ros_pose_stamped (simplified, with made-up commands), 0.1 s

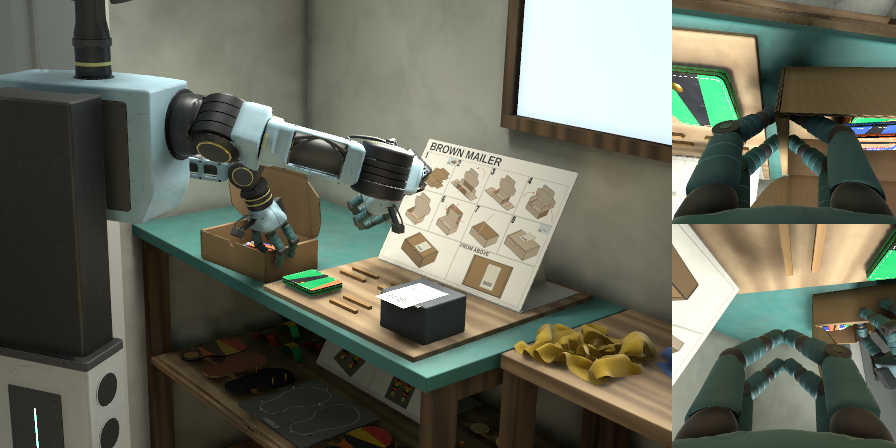R 560 -321 985, 47 61 -64, -79 61 0, 0, tips 19 -7 131, 19 6 130, -19 7 130, -19 -6 130. L 472 -168 903, 31 -22 -93, 45 89 -6, 3, tips 19 10 129, 19 -9 130, -19 -9 130, -19 10 130. Base. Camera -1336 -968 1561, 90 34 -28, 35 -93 2
right_pose: {position: {x: 0.5597, y: -0.3209, z: 0.9850}, orientation: {x: -0.399, y: 0.813, z: 0.187, w: 0.380}}
right_gripper: {position: 0.0000}
right_thumb: {thumb_x: 0.0187, thumb_y: -0.0068, thumb_z: 0.1306}
right_index: {index_x: 0.0186, index_y: 0.0063, index_z: 0.1300}
right_middle: {middle_x: -0.0186, middle_y: 0.0066, middle_z: 0.1303}
right_ring: {ring_x: -0.0186, ring_y: -0.0065, ring_z: 0.1302}
left_pose: {position: {x: 0.4723, y: -0.1676, z: 0.9028}, orientation: {x: 0.220, y: 0.956, z: -0.074, w: 0.178}}
left_gripper: {position: 0.0028}
left_thumb: {thumb_x: 0.0186, thumb_y: 0.0101, thumb_z: 0.1295}
left_index: {index_x: 0.0186, index_y: -0.0089, index_z: 0.1295}
left_middle: {middle_x: -0.0186, middle_y: -0.0088, middle_z: 0.1298}
left_ring: {ring_x: -0.0186, ring_y: 0.0104, ring_z: 0.1297}
base: {forward: 0.0000, left: 0.0000, turn_left: 0.000}

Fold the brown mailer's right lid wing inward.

right_thumb: {thumb_x: 0.0187, thumb_y: -0.0044, thumb_z: 0.1291}
right_index: {index_x: 0.0186, index_y: 0.0026, index_z: 0.1286}
right_middle: {middle_x: -0.0186, middle_y: 0.0029, middle_z: 0.1289}
right_ring: {ring_x: -0.0186, ring_y: -0.0033, ring_z: 0.1288}
left_pose: {position: {x: 0.4783, y: -0.1711, z: 0.9020}, orientation: {x: 0.203, y: 0.960, z: -0.074, w: 0.180}}
left_gripper: {position: 0.0000}
left_thumb: {thumb_x: 0.0186, thumb_y: -0.0109, thumb_z: 0.1175}
left_index: {index_x: 0.0186, index_y: 0.0239, index_z: 0.1056}
left_middle: {middle_x: -0.0186, middle_y: 0.0241, middle_z: 0.1059}
left_ring: {ring_x: -0.0186, ring_y: -0.0224, ring_z: 0.1069}
